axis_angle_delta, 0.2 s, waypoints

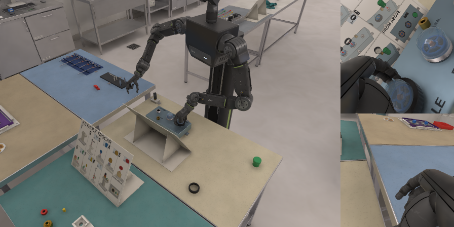R 439 -332 160, 22 41 -88, 88 -47 0, 32, tips 13 8 104, 13 70 105, 5 37 62, -8 34 55, -18 33 50. L 305 50 72, 0 0 -100, -99 17 0, 55, tips 13 -6 104, 20 -73 105, 5 -73 105, -8 -34 56, -18 -33 50. Base. Camera 1054 987 1154, -44 -62 -64, -81 59 -2

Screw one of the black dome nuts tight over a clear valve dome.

right position: 0.0 0.0 0.0; thumb: 0.0 0.0 0.0; index: 0.0 0.1 0.0; middle: 0.0 0.0 0.0; ring: 0.0 0.0 0.0; little: 0.0 0.0 -0.1
left position: 0.0 0.0 0.0; rotation: 0.01 0.01 -1.00 11.1; gripper: 3.7; thumb: 0.1 -2.0 -0.1; index: -0.1 1.2 0.0; middle: 0.0 1.0 -0.1; ring: 0.0 0.0 -0.2; little: 0.1 0.0 -0.1
base: 0.0 0.0 0.0
